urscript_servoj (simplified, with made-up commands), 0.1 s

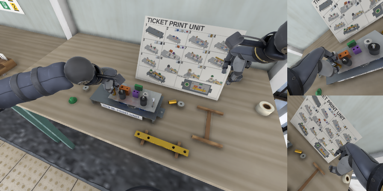R joints 121 71 -107 127 72 -76 64, 489 -290 1053, 0 0 -100, 100 -9 0, 24, tips 15 20 124, 15 74 126, 7 44 74, -10 40 66, -21 39 60. L joints 72 47 -75 122 46 -77 60, 527 120 944, 4 1 -100, -97 24 -4, 7, tips 15 -35 124, 25 -55 125, 6 -58 125, -10 -43 56, -22 -41 51. Torso joints 666. Base. Head 0 50. Camera 139 -11 1374, 64 1 -77, 0 -100 -1
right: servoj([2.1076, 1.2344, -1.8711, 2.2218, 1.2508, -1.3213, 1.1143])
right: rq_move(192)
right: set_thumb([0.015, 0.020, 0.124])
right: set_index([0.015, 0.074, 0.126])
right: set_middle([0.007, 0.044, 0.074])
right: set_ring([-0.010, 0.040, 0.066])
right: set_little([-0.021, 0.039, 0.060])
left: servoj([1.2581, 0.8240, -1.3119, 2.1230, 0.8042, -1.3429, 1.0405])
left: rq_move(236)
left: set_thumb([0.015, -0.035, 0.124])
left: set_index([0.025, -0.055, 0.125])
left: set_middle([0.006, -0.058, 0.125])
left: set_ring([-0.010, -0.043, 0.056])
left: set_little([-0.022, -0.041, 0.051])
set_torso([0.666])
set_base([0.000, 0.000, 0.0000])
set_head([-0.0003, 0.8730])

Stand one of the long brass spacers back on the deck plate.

right: servoj([2.1079, 1.2353, -1.8710, 2.2225, 1.2508, -1.3214, 1.1141])
right: set_thumb([0.016, 0.020, 0.124])
left: servoj([1.2483, 0.8242, -1.3162, 2.1249, 0.7905, -1.3379, 1.0452])
left: rq_move(255)
left: set_thumb([0.016, -0.052, 0.118])
left: set_index([0.022, -0.047, 0.122])
left: set_middle([0.005, -0.048, 0.121])
left: set_little([-0.021, -0.041, 0.051])
set_base([0.000, 0.000, 0.0004])
